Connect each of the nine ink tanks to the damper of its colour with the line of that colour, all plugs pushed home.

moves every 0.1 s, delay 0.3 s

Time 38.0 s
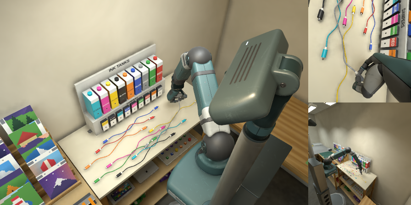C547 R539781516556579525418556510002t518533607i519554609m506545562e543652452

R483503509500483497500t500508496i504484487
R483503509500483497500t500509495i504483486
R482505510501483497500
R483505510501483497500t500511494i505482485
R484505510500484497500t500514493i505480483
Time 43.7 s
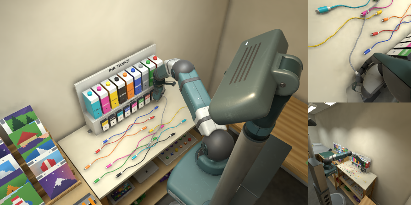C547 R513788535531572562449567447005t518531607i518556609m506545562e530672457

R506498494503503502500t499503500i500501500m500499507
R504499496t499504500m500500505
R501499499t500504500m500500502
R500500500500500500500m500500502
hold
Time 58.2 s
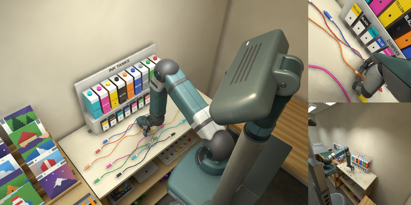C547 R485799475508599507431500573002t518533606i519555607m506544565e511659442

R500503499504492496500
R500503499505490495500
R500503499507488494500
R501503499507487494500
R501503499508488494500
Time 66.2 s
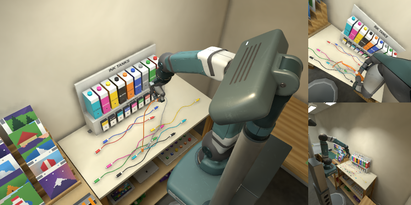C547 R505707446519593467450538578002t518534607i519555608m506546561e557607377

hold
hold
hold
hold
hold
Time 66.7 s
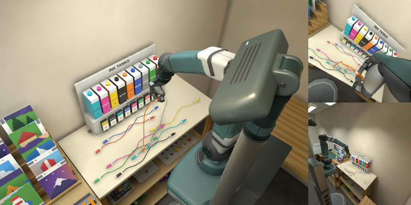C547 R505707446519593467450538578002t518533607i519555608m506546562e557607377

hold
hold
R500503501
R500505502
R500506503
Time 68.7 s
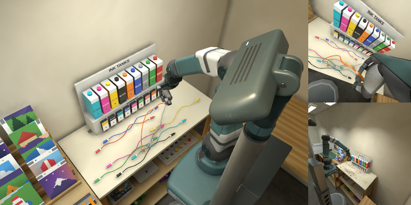C547 R516720453513593465463537585002t518533607i519555608m506546562e553608384

R537533525500508499500t503522487i506476479
R535535524501505498500t503524484i506474476
R533536523501503498500
R531536523501501498500t504524485
R529538523501498497500
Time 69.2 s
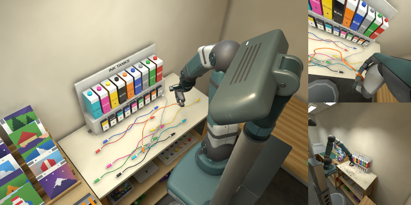C547 R534737466507592462482539590001t517534606i519554608m506545563e551611401

R526539523500495497500
R521539524500491496500
R515536525500487496500
R509531523500485496500
R504525519500484496500
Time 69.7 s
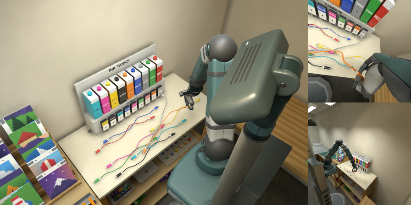C547 R549757478513592462481540590000t518534606i519554608m506545563e554621424

R500520516500483496500
R497516514500483496500
R494512511500483497500
R491510509500483497500
R489508509500483497500t503522487i506475478
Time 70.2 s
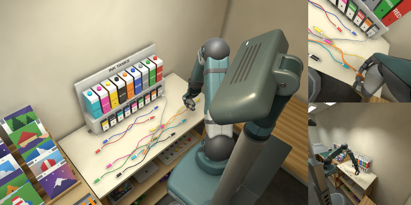C547 R553772489530590468458543580000t518534606i519554608m506545563e554635441

R488507509500483497500t502518490i505478481m500501499
R487505509500483497500t502514493i504481485m500501498
R486505508500483497500t502510496i504484488
R485505508500483497500t502509496
R485505508500483497500m500500501
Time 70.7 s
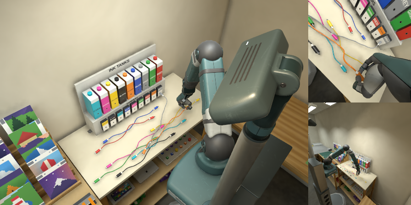C547 R548777495544587479438547563001t517534606i519555608m506545562e550641446

R485504509500483497500
R484504509500483497500
R484504508500483497500
R483503509500483497500
R484504509500483497500
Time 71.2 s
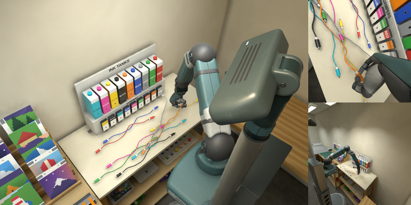C547 R541779500553585494424550542003t518533608i519554608m506546562e545645448

R484504509500483497500t501513493i504484488
R483503509500483498500t501512493
R483503508500483497500
R483503509500482497500t501515492i504482486
R483504509500482498500t501512494i504484488
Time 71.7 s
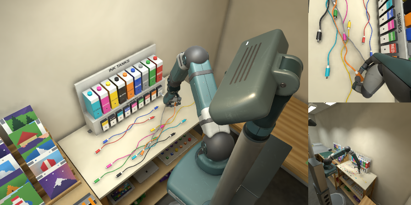C547 R532781506556581513418555513003t518533607i519554608m506546562e539649450

R482504509500483498500t501515492i504482486
R483503510500483498500t502518490i505480484
R483504510500483498500t501515492i504482486
R483504510500483498500t502518490i505480484
R483504509500483498500t502520488i506478481
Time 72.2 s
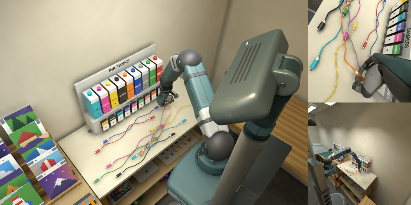C547 R522783512553579531421559485002t518533607i519554608m506546562e534654451

R483504510501483498500
R484505510500484498500
R485505510500485498500t502523486i506476479
R487505509500487498500t502520488i506478481
R489503508501489499500t502520489
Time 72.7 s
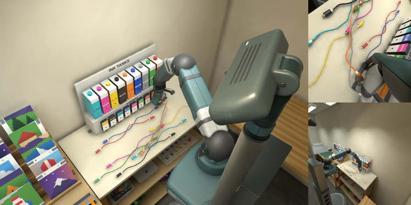C547 R513785518544576548433563461002t518533607i519554608m506546562e529660452

R492502505501492499500t501516492i504481485m500500499
R495501503500495499500t501511494i504484488
R497501502t500510495i503485489
Rm500500501
hold
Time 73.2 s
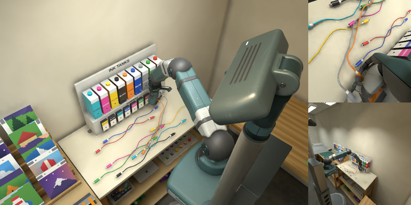C547 R507787523535575556444565449002t518533607i519554608m506546562e526666453

hold
hold
R498502502499501500500
R496503503498502499500
R496503505
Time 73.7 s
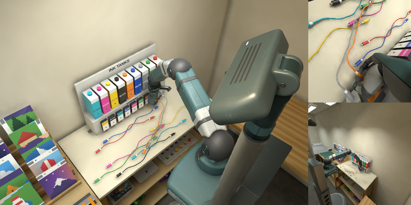C547 R506788523535575556444565448002t518533607i519554608m506546562e525667453

R496501505
R497500504500500500500
R497499503
R497498503t501514492i503483487m500499500
R498497503t502517491i504481485
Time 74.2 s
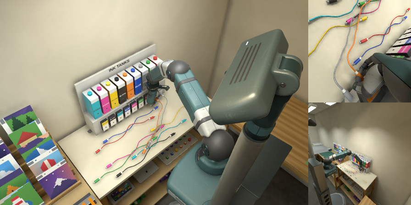C547 R504789525536576554444564448002t518533607i519554608m506546562e524670454

R498496503t502519488i505479482
R498496503t502522487i505477480
R499496503t502524485i506476478
R499497502t502525484i507475477
R499498503
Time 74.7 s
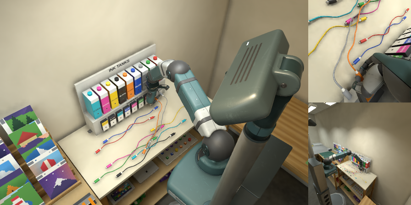C547 R504788525536576554444564447002t519533607i519554608m506545562e524670454

R499500503501499500500
R498500503502497500500
R497500503502497501500
R498500504503496501500
R498499505503495500500
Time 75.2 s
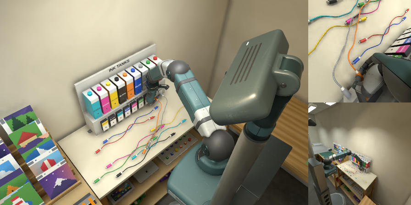C547 R504788525536576555445564447001t519534606i519554608m506545562e524670454

R498498505503495500500
R497498505503496500500
hold
R497498505501499500500
hold
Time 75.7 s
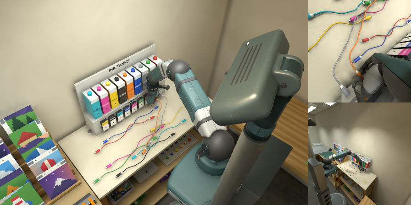C547 R504788526531573561448566446001t519534606i519554608m506545562e524669454

R496498504t501523486
Rt500518490i505479484
R498499502500500500500t500507497i502492495
R500500500t500499500i500501500
Rt499497500i499503500
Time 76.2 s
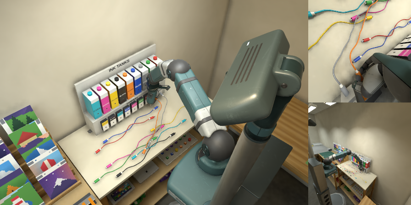C547 R503788526530573561449567445001t520534606i519554608m506545562e524669454

R501501500t499495499i498504499
R503501497501502501500t498495500i499507499m500499505
R506501493502503502500t498496500i499507499m500499506
R508500491503504502500t499502500i500503500m500500506
R507500492503504502500t499504500m500500506
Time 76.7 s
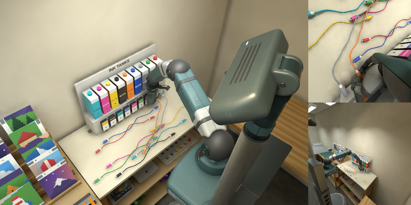C547 R503788526530573562449567446007t519530606i518558608m506545562e524668453

R504500495m500500506
hold
R500500500500500500500
R500500500m500500501
Rt500503500i500495500m500500501
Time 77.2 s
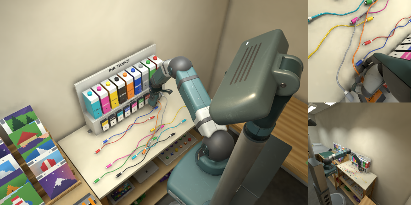C547 R506788522531571563444567452008t518531607i518563608m506544572e525664452

hold
Rt500504500i500495500
Ri501495500
Ri501495500
Rt500502500i501495500
Rt500498499i500499499
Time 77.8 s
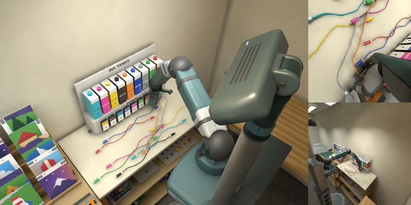C547 R506788522531571563444567452002t518534607i518558608m506544574e526664452

Rt500502498i500497498m500500499
Rt501503498i501496498m500500497
hold
Rm500500497
Rt500503498i500496498m500500497
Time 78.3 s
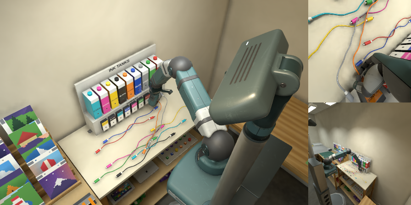C547 R506788522531571563444567452000t517535606i519554608m506544574e526664452

Rt500504498m500500497
Rm500500497
Rm500500497
Ri501496498m500500497
Rm500500497
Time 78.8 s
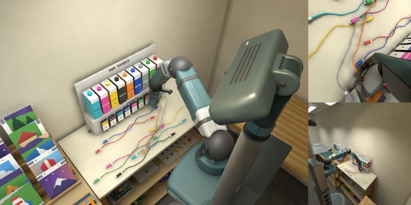C547 R506788522531571563444567452000t518536606i519553607m506544569e526664452

Rt501506497i501495497m500500497
R500498501t501509496i501492496m500501498
R500496502t501510495i502491495m500501498
R498496504
R496498505t501511494i502490494
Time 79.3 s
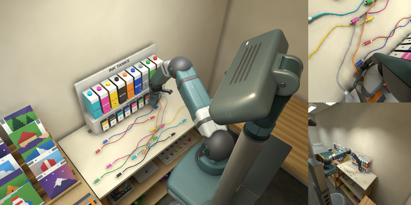C547 R506788522531571563444567452000t518536606i519552607m507544565e526664452

R495499506t501513493i502488493
R494499508t501514493i503487492
R493499509t501515492
R492499510
R491498512i503487492
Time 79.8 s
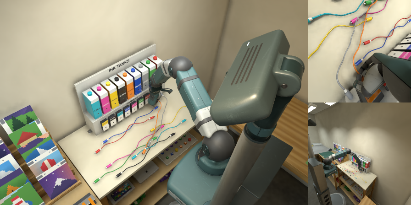C547 R506787523531571563444567451000t518537605i520552607m507545563e525664452

R490498513
hold
hold
R497498505
R502499500t500509496i502493496m500500502
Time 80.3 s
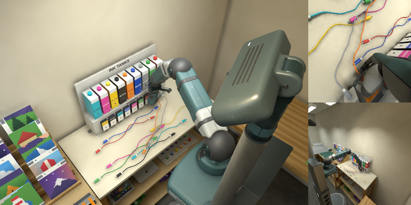C547 R505787524531572562444567451000t519537605i519552607m507545563e525665453

R502499500t499499500i500505500m500500504
R501499500t498491501i497514500m500500508
R502500501t498489501i494516500m500500506
R501499500t499490502m500500506
R498492495500500500500t499496500i498504500m500499505
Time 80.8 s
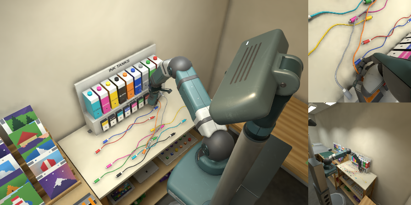C547 R505787523531571563444567452000t519537605i523552607m507545565e525664452

R495484489501500501500
R493480485502502502500t500501500
R492480483503505504500
R492485485504509506500
R493492487505511507500
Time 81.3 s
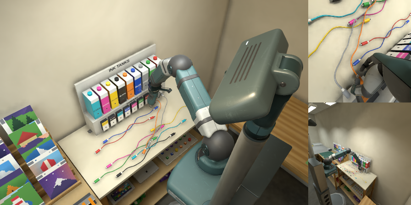C547 R504784521530571564444567452015t517526606i517568607m507544574e525660451

R494497490505512508500
R495500491505513509500
R495501492505513509500
R495503493504513510500
R495504493504513510500
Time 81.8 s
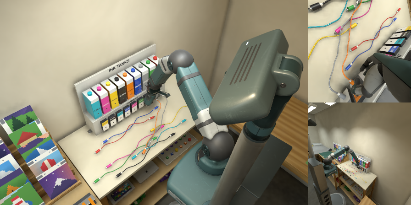C547 R501777514533569564430564468014t517527607i517567607m507543575e524650445

R496504494504513511500
R496505494504512511500
R496506494504512511500
R497506495504512511500
R497506495503512512500
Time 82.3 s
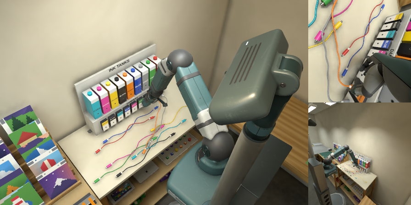C547 R498778510536570561414550493014t517527607i517567607m507543575e523649443

R497507495503511512500
R497507496503511512500
R497508496503511512500
R497508497503510513500
R497509498502510512500
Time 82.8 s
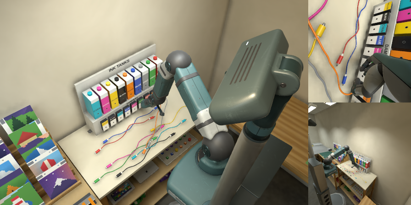C547 R497782507534574558406530517014t517527607i517567607m507543575e522651444

R498510498502509511500
R499510500502507509500
R500510501501505506500
R500508503501503504500
R500506503
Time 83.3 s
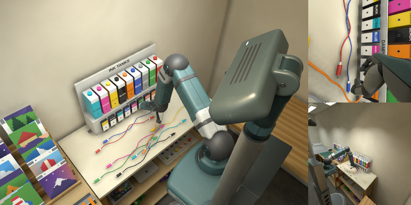C547 R495787506527579555407507536014t517527607i517567607m507543575e520657447

R500503502
R500501500500500500500
hold
R500500500
hold
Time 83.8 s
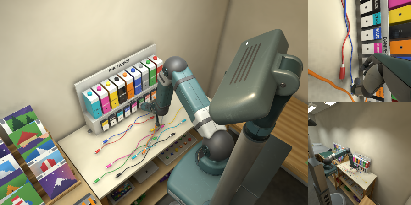C547 R495791507525580555409500541014t517527607i517567607m507543575e520661449

R500502500
R499504500
R499506501
R499508501
R499509501
R500508501
R503507503500501500500
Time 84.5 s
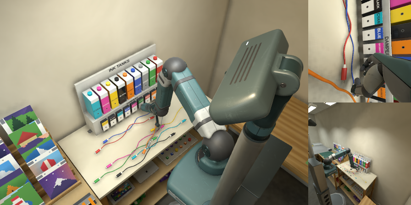C547 R495793507525580555409500541014t517527607i517567607m507543575e520663449

R506506505500502500500
R508504507500502500500
R510501509500503500500
R512500511500503500500
R513500512500503500500
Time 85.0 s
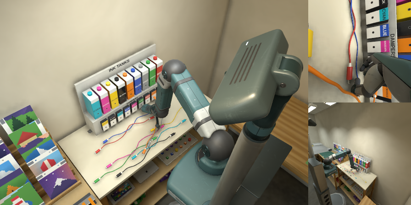C547 R496797508525580555409500542014t517527607i517567607m507543575e520667451

R511501511500503500500
R509501508500502500500
R507502506500502500500
R505502504
R503502502
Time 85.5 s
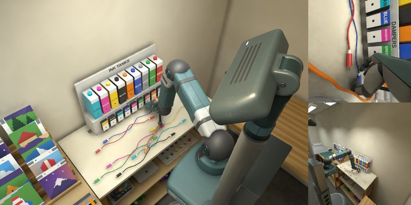C547 R501797513528580553411500546014t517527607i517567607m507543575e524668453

R501503502t500499500
hold
Ri500500501
Rt501498501
R501502500
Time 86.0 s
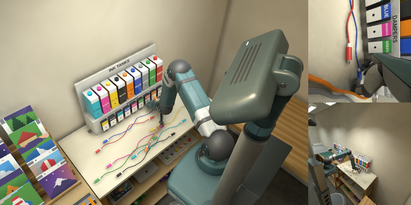C547 R504798516529580553413500548013t517528606i517567607m507543575e525669454

Rt501504501i500496502
hold
Ri500496500
Rt500503500i500495500
Ri501495500
Rt500502500
Rt500497500i500495500
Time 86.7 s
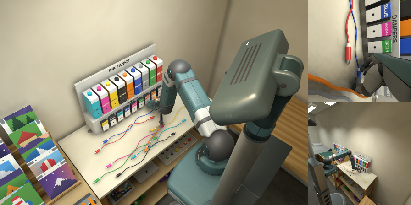C547 R504798516529580553413500549009t517531606i518564608m507543575e525669454

Ri500495500
hold
Ri500495500
hold
Ri500495500
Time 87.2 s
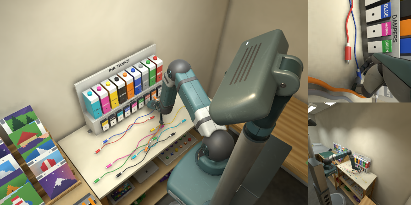C547 R504798516529580553413500549006t517530606i518558607m507543575e525669454

Rt500502500i500499500
Rt501506498i501496498m500500497
Rt501509496i501494496
Rt501509496i501492496m500500497
Rm500500497
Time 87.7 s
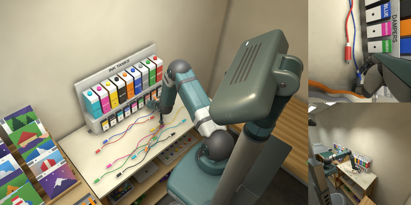C547 R504798516529580553413500549005t517530607i519555607m507543574e525669454

Rt502508496i502491496m500500497
Ri502490496m500500497
Rm500500497
hold
Rt501509495m500500497
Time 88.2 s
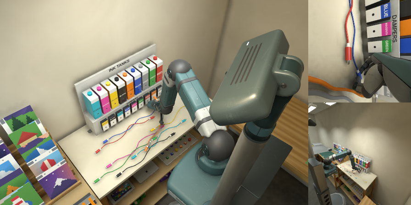C547 R504798516529580553413500549003t517533607i519556608m507544569e525669454

hold
Ri501490495m500500497
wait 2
Rm500501498
R500503499
R499502499
R499500498
